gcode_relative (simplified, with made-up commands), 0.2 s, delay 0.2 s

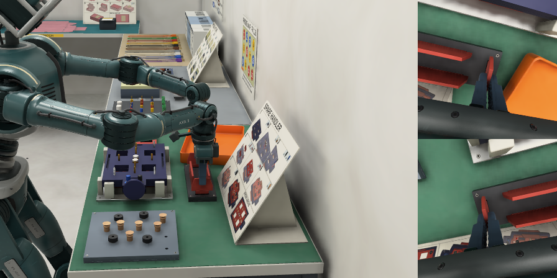R 568 -123 46, -1 1 -100, 0 100 1, 5. L 569 87 46, 0 0 -100, 0 100 0, 5. Base. Camera 427 -1732 763, 9 94 -34, 100 -9 2

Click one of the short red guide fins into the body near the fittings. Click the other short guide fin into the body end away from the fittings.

T1 G91 G1 X-31.6 Y4.0 Z25.9 A0.0 B0.0 C0.0 S0.0
T2 G91 G1 X-33.3 Y14.9 Z27.2 A0.0 B0.0 C0.0 S0.0
